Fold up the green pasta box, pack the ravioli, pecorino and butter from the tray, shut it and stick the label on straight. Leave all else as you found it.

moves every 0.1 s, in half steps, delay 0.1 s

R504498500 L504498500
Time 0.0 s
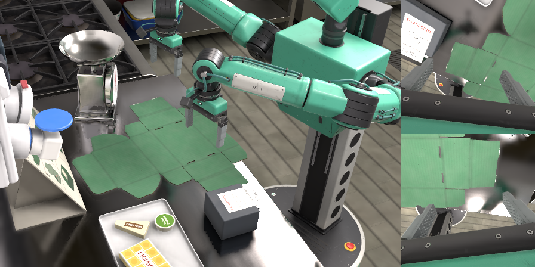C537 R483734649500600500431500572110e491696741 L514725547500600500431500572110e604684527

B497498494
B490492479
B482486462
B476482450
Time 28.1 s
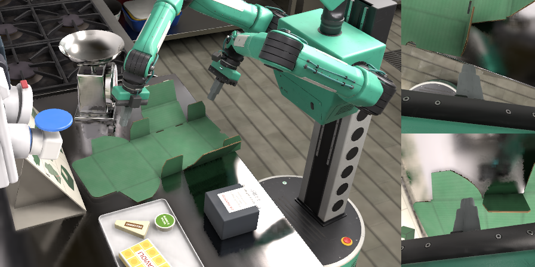C537 R451763605477596485581527552000e495686699 L522765651459587471443500582000e566679585

R506506497 L503508492
R511516491 L503516484
R515526487 L502526476500502500500
R519530488500502500500e489530489 L500530472
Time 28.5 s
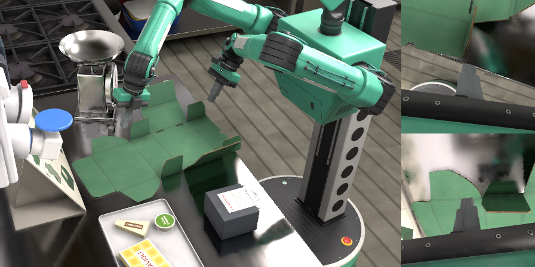C537 R452765605477596485581528552000e494687698 L522767650459587472443500582000e565680584

R522518498e486530505 L492520475
R525504510 L481502482
R523488512 L483488488498500504500
R521482510502500498500 L489480489495500508500
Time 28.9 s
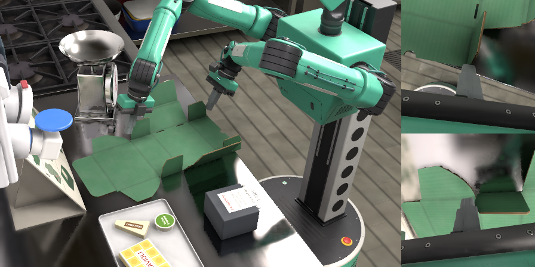C537 R455769604476596485582528551000e493690699 L520771645459587472444500583000e565682581

R521482510505500494500 L485478485495500510500
R523480510505500492500 L479476482493498509500
R531476513505500492500 L474474478493498511500e510482503
R537474517505498492500 L470476475491500513500
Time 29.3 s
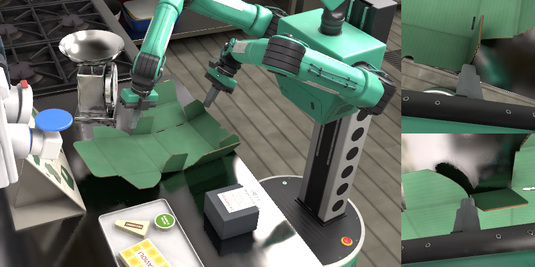C537 R459764606478597487582526551000e493687701 L517766643454584469444500583000e567679581

R540478520505500492500 L466478471491500513500
R542484520505500492500 L464482471491500513500
R544490520505500492500 L462484471491498513500
R544494522505500490500 L464486471491498513500
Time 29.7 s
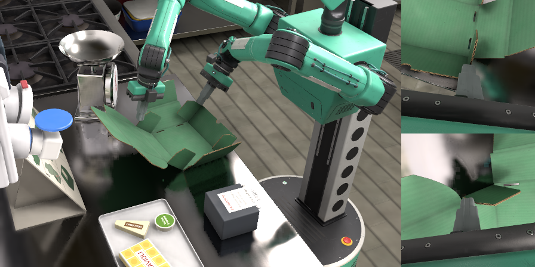C537 R465759610482598489583521552000e494684705 L511761639447577465444500583000e569676581

R542502522505500490500 L463492469491500513500
R538506519505498492500 L463496469491500511500e500498504
R535510517505498494500 L466504471493500509500e497502506
R531512515505500494500 L470508475493500507500
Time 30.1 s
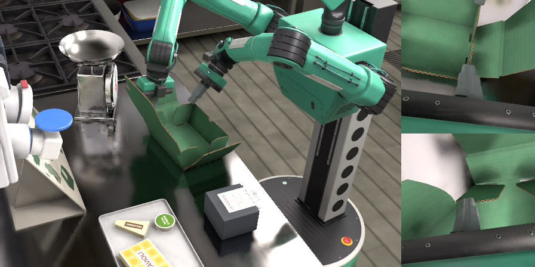C537 R473758614486599491584516552000e495682709 L504757634440569460444499583000e570674582

R525512512 L478510480494500505500
R517512508503500494500 L485512487496498504500
R513510507510500483500
R513508507516500473510 L500510498
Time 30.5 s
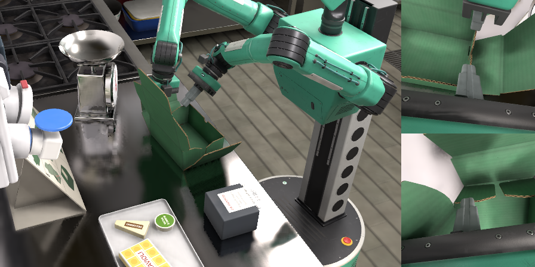C537 R478759617489599493584513553000e495681711 L498757630436564457444500583000e569675583

R519508510514500477508e496512480
R527506514509500489532
R530506519505500494500
R532506519502500496540
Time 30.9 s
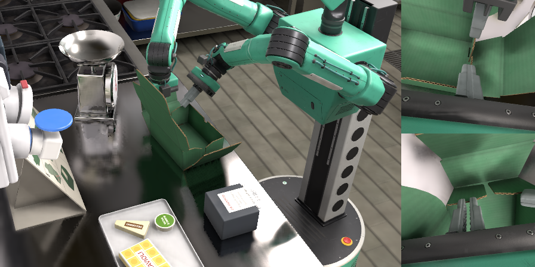C537 R481759619501600501585499553008e494683708 L498758629436564457443500582000e569675583

R530506519502500496531
R529508517
R519516512500500500500
R510522505498500504500 L506504503
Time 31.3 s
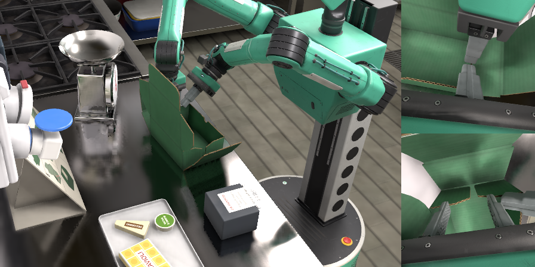C537 R487759622502600501585498553061e495681712 L498758629436564456443500582000e569675583

L521488512
R506520503 L542470520
L568460508e531464489
L585466487e543460472
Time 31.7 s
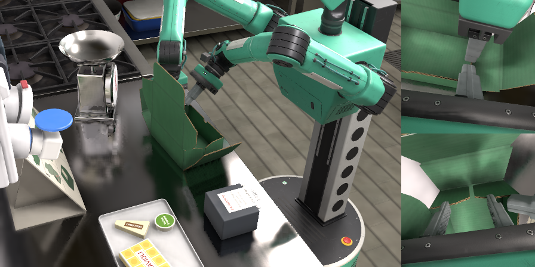C537 R487760623500600500585500553060e495681713 L502755632437564457444500583000e570673583

R506520503 L593478466504502498500e549468450
L593488448506502495500e554478428
L582494431515502489500e567494397
L567498418523504486500e586512369
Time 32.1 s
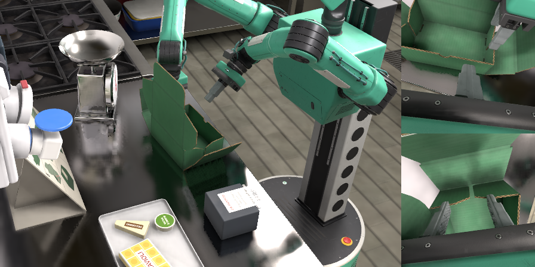C537 R487760623500600500585500553060e495681713 L521750626437566459445499583000e581665573

L558500409528506482500e605528357
L556500407528506482500e619542360
L556500409530506483500e630554371
R506520503500500500500 L554502408530506481500e638562386
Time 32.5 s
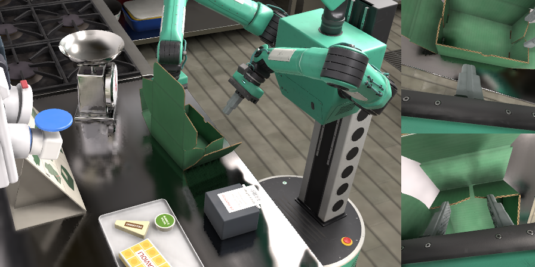C537 R487760623500600500585500553060e495681713 L534750607444579476448489585000e603670544

L554502408528506480500e641568404
L552500408528506480500e637574424
L550500408530506483500e632576441
L546502408530506483500
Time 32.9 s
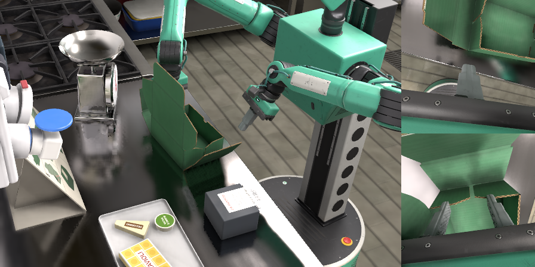C537 R487760623500600500585501553060e495681713 L546750587455589497450478583000e633684523

L526506406527506484500
R506520505 L498508407525506486500
L459512420519504492500
L429516436512504497500e458512496
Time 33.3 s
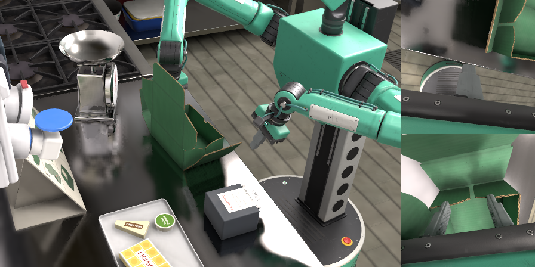C537 R488760622500600500585501553060e495681713 L551751566466592519450465580000e653700516

L412516448508502501500e436502500
L412514454506500503500e430506502
L427512466506500503500e440506503
L448508477
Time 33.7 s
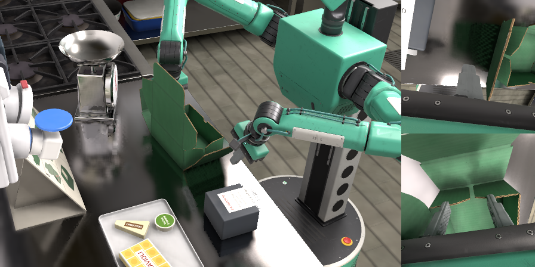C537 R488760622500600500585500553060e495681713 L534755553467590527451459577000e642702515

L471502489500500502500
hold
hold
hold
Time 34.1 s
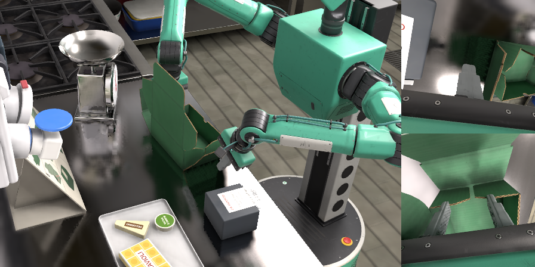C537 R488760622500600500585501553060e495681713 L527756550466590529452457577000e637703516

L500500502
hold
L500500504
hold
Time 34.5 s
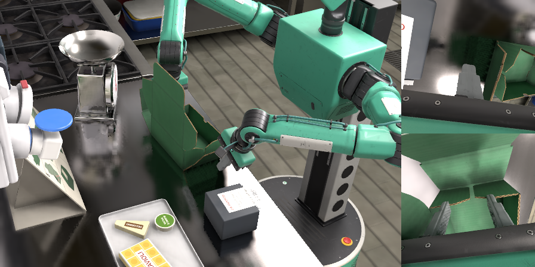C537 R488760622500600500585501553060e495681713 L527756550466590529452457577000e637703516

L500500504
hold
hold
L500498502
L493498511500500502500
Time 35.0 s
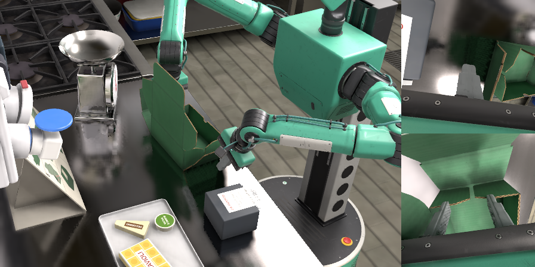C537 R488760622500600500585501553060e495681713 L527756550466590529452457577000e636703516

L483496529
L474492544500498504510
L469486554497496508507
L469484554491494511523e469476513
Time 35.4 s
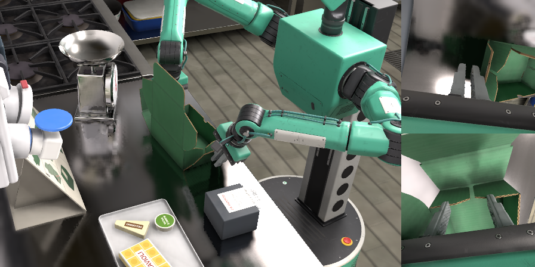C537 R488760622500600500585500553060e495681713 L523755557464589528452456576010e633702517

L474486548485492513500e473466516
L479492538481490514540e477464516
L481500532479488516532
L479504538478488520517
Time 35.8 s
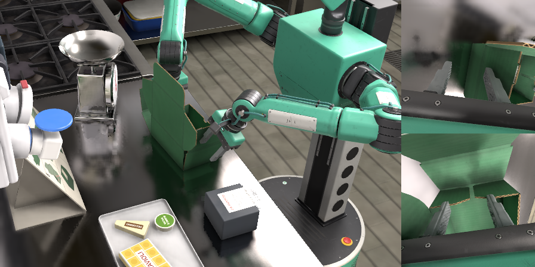C537 R488760622500600499585500553060e495681713 L517753566453587515451461578063e628695520

L474506550480488522500
L471512552484492517500
L476520546491498507500e448488524
R506516505 L483528533490500497493
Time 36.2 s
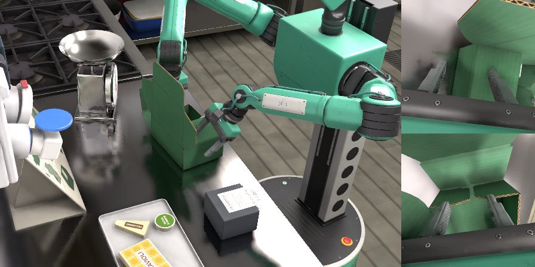C537 R488760622500600499585501553060e495681713 L512755575442581500450465579070e620689524

R504510504 L488532523483500490500
R504504504 L490534517477500486486
R504500504 L495536512475502484500
R504500504 L500536504477502484491
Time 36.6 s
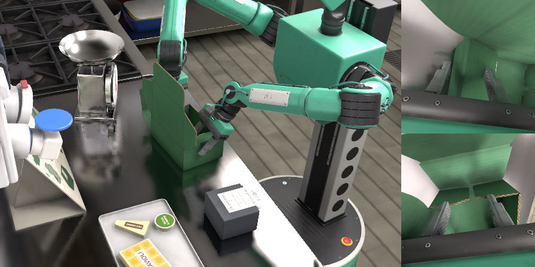C537 R488760623500600500585500553061e495681713 L509762580447584489448479583055e608686530

L504536498479500486500e455492532
L507532493481500488487
L509524489485500491500
L511516485491500493483
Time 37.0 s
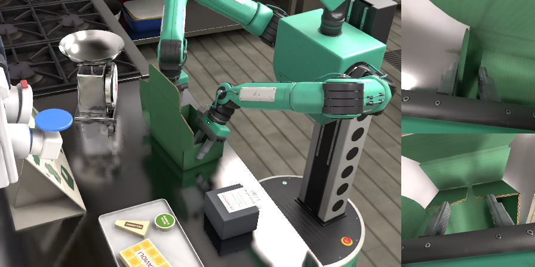C537 R488759623500600500585500553061e495681714 L509769579456586477448496585033e599684537

L511508485
L509504489498500500490
L507500493498498500491
L504496498500498498493
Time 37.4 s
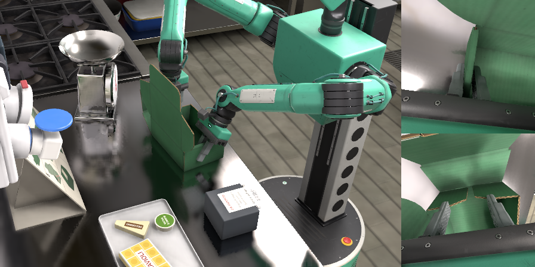C537 R488759623500600500585500553061e495681714 L511771576457586474448500585013e599684537

L502496500500500498494
L502498500500500500495
L502498500500500500495
hold
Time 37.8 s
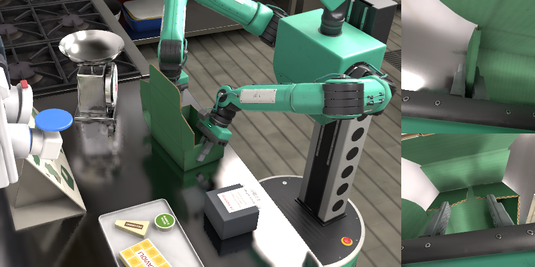C537 R488759623500600500585500553061e495681714 L511770576457587474447500585009e599684537

L502498502500500500509
L502506502
L502514502
L502522500500500500509
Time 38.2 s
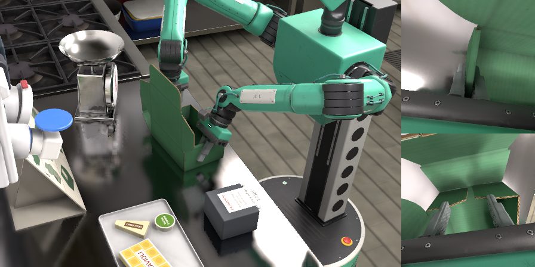C537 R488759623500600500585500553061e495681714 L511771576457586474447500585010e599684537

L502532500
R500502500 L500534500e484516503
L500536500
L500538500
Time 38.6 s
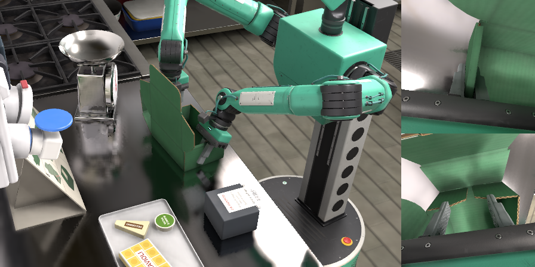C537 R488759623500600500585500553061e495681713 L512774576458587474447500585011e598685537

L498538498
L498536498
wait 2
L496536498
L496538498
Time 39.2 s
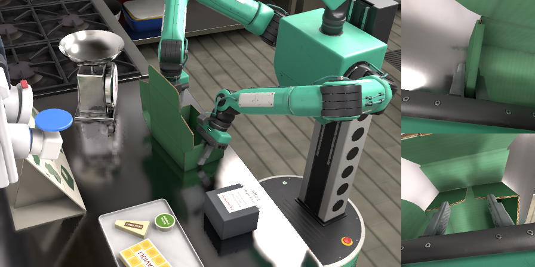C537 R488759623500600500585500553061e495681713 L512774577460588475447500585011e598686537

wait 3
L496522498495502506490
L496508498
L496504498
hold
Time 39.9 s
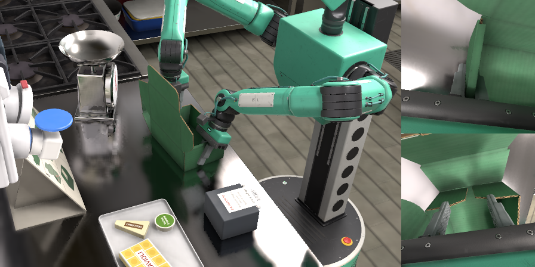C537 R488759623500600500585500553061e495681713 L512774576460588475447500585009e598686536

L496512500
L496520500
L496526500
L496530498495500508500
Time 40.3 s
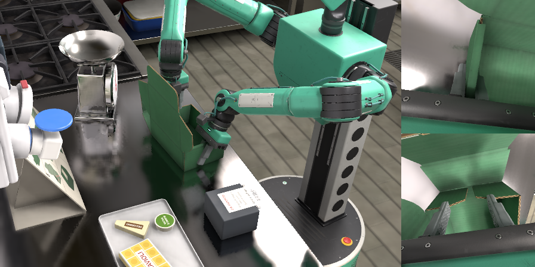C537 R488759623500600500585500553061e495681713 L512774576460588475447500585009e598687536

L498532498
hold
hold
L496532498495500508509
L496534498e486512505
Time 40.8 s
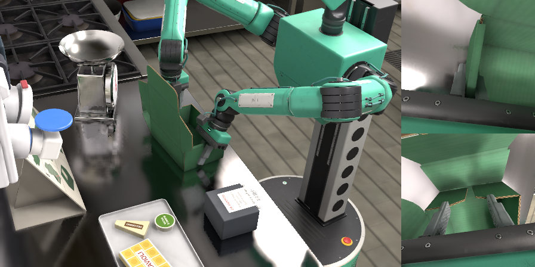C537 R488759623500600500585500553061e495681713 L512774576460588476447500585009e598687536

hold
L498532498495500508509
hold
hold
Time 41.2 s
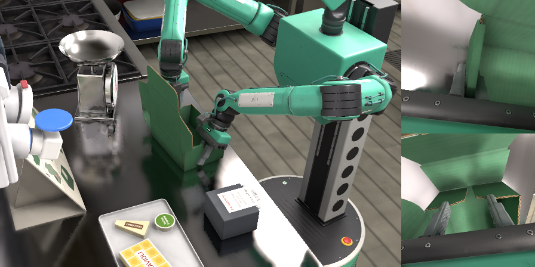C537 R488759623500600500585500553061e495681713 L512775577460588476447500585010e598686537

hold
hold
R500478500 L498516498495500508490
R498450502500498500496e512476505 L498504498
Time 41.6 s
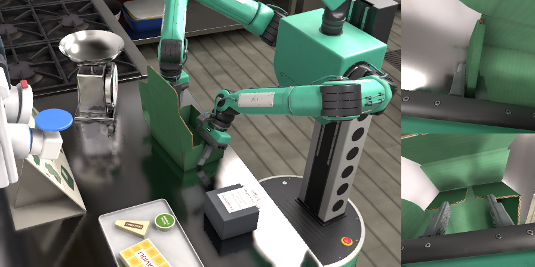C537 R488759623500600500585500553061e495681713 L512775577460589476447500585010e598686537

R500422504500494502500 L498500498
R501414510498488502490 L498500498495500508500
R498436518496478504500
R492464525494470505489
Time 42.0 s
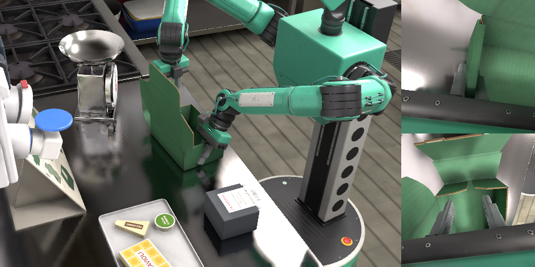C537 R488743624499600498581502559047e498676717 L512774576459587475447499585009e598686537

R492480525494466505500
R494486528494466505489
R494490528494466505500
R494490526494464505491e499512540
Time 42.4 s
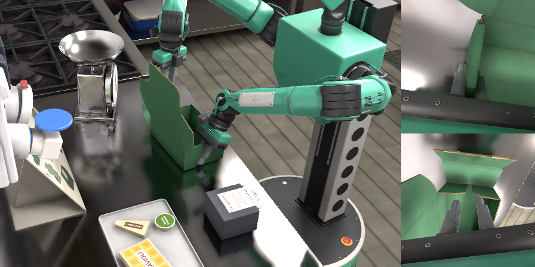C537 R486739630496600493564508577025e497676726 L512774576459588475447500585009e598686537

R494490526494464505500e499512538
R494492526494466505493e497516538
R490494525494466503500e495522536
R488496523494466503500e495524534
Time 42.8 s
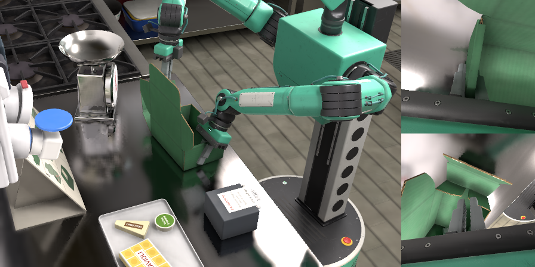C537 R484737636495599486541515590008e497679735 L512774576459587475447500585009e598686537

R486500523494466505500e495526534
R486502521494466505492e495526532
R482506519494466505500e495526530
R480508518494464505500e496528528
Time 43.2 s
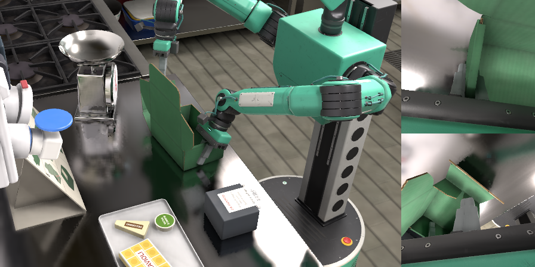C537 R480737640496598480515521597000e497684743 L512774576459588475447500585009e598686537

R478512518494464505500e494532526
R477514516494466505500e494530522
R477516514494466505500e494528520
R477518514494466505500e494530518
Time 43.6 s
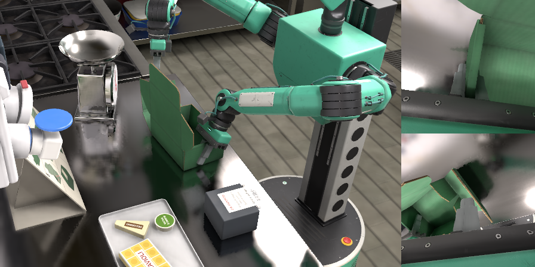C537 R475740644498596474489526596000e496690749 L511774576459588475447500585009e598686537

R477518516492466505500e496530518
R477520514492466505500
R479526510490466505500
R484538505488468501500
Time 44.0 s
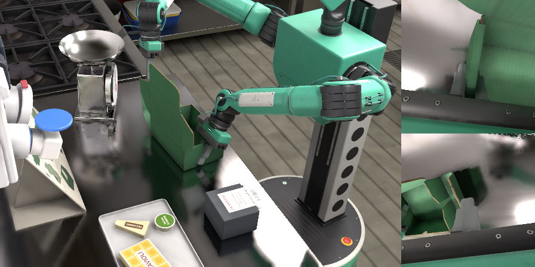C537 R469745647502595468463531588000e495697754 L511774576459588475447500585009e598686537

R497560492482478496500
R512572473479490492500
R526548458484496495500e489524489
R535510447492500499510e489494469
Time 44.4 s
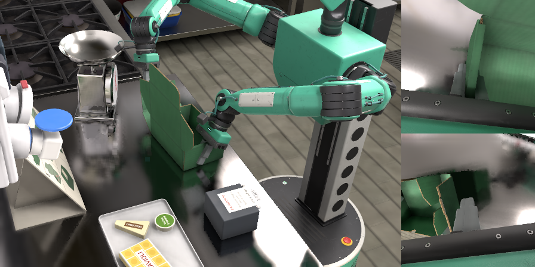C537 R469758644510589456453543577000e493707757 L511774576459588475448500585009e598686536

R535480447495504506508 L500504498
R530470454495506512526
R525472462494508518500
R523482466496510522540
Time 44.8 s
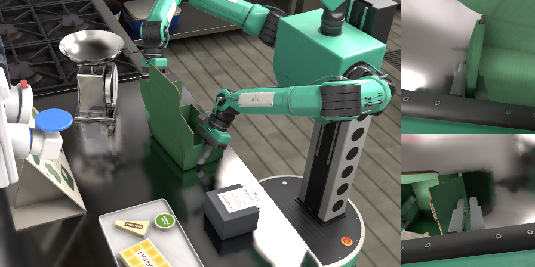C537 R476754634504588453453543577018e492704752 L511774577459588475448500585009e598686537

R521494470496510524536
R521504470494510526523
R528506460492510527500
R535506449492510525500e494472449
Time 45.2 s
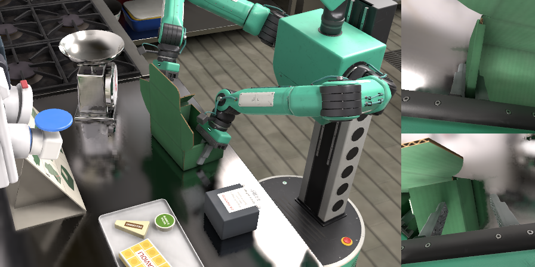C537 R480754627484585450451538579070e492699748 L511774577459588475448500585009e598686537

R532516453494506518500e493478445
R525526464501502508493
R516530475511500507500
R512530483521500512491
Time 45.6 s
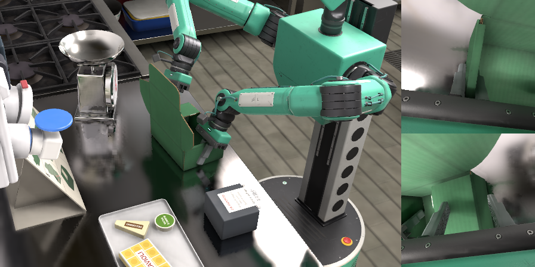C537 R486758618472582449451533580063e491694738 L511774576459588475447500585009e598686537

R509532489525500514500
R506534495523500514492
R502538500521500514500
R502540502519500510490
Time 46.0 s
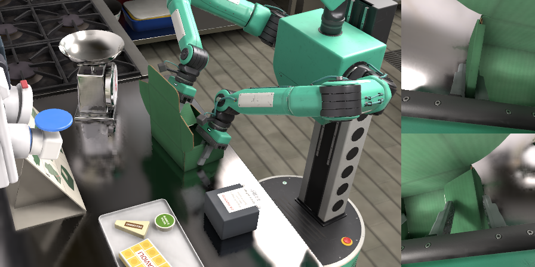C537 R487764616462585464448513585047e490691726 L512775576461589475447500585009e598686537

R497534506517498508487
R499530508512498505490
R497522510504500500482
R497516512500500498490
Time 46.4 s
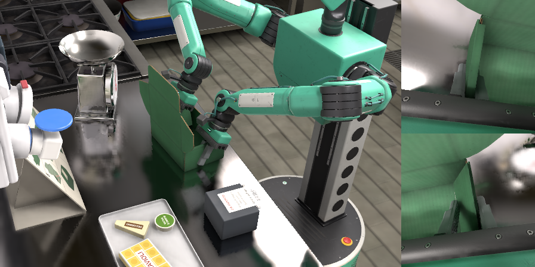C537 R485769618456586474448500585024e491690718 L512775576461589475447500585009e598686537

R499510506500500498490e500502500
R500502504500500498490
R500500502500500498490
R502500498500500500492
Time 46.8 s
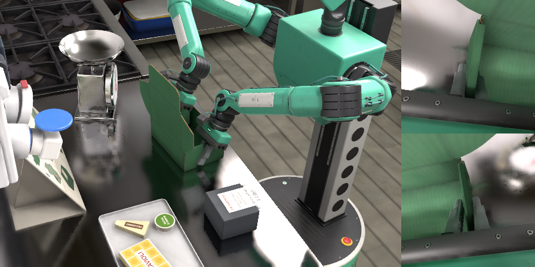C537 R485770620457586473448500585015e491690720 L512774576460588475447500585009e598686537

R502500498500500500493
R504500496500500500494
R504500496502500498494
R504500496500500498494
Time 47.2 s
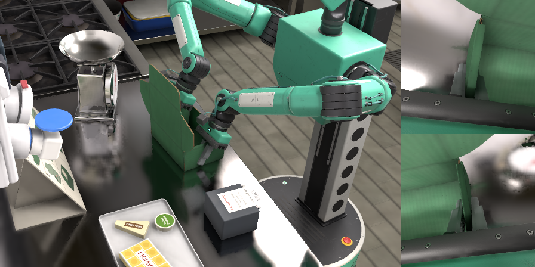C537 R485770620457586473448500585011e491690720 L512774576460588475447500585009e598686537

R504500496500500500500
hold
hold
hold
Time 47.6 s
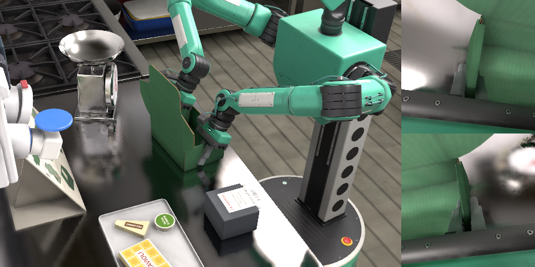C537 R484770620457586474447500585008e491690720 L512774576460588475447500585009e598686536

hold
R505508494
R505518494500502500509
R506528495
